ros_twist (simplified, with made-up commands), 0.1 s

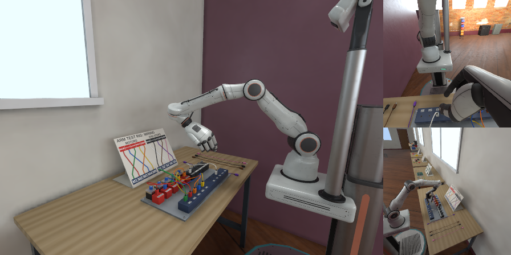R 499 125 227, -14 -56 -82, -94 33 -7, 9, tips 21 45 177, 22 89 178, 9 61 102, -14 58 92, -30 55 83. Base. Camera 68 1027 533, 52 -83 -19, -85 -53 2

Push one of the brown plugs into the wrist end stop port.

twist: {linear: {x: 0.206, y: -0.180, z: 0.047}, angular: {x: 1.05, y: -0.50, z: -1.22}}
gripper: {position: 0.009}
thumb: {thumb_x: 0.000, thumb_y: 0.000, thumb_z: 0.000}
index: {index_x: 0.000, index_y: 0.000, index_z: 0.000}
middle: {middle_x: 0.000, middle_y: -0.003, middle_z: 0.009}
ring: {ring_x: 0.000, ring_y: 0.000, ring_z: 0.000}
little: {little_x: 0.000, little_y: 0.000, little_z: 0.000}
cmd_vel: {linear: {x: 0.000, y: 0.000}, angular: {z: 0.00}}
